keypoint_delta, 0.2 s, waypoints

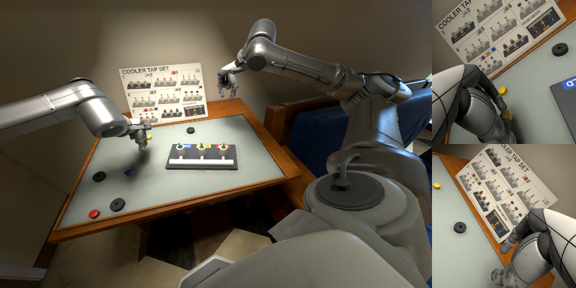R 45 282 578, 0 100 0, -69 0 72, 16, tips 15 28 134, 17 74 136, 7 47 80, -11 43 71. L -284 401 412, -2 100 6, 24 6 -97, 7, tips 17 -33 122, 18 -65 124, 7 -47 75, -11 -44 66. Base. Camera 507, 0 70 71, 100 0 0

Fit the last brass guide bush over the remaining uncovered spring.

R500500499503500498496499504t500500500i500500500m500499500r500501500 L589480501500499504504501492t500498500i500502499m500500501r500500501 B500499500
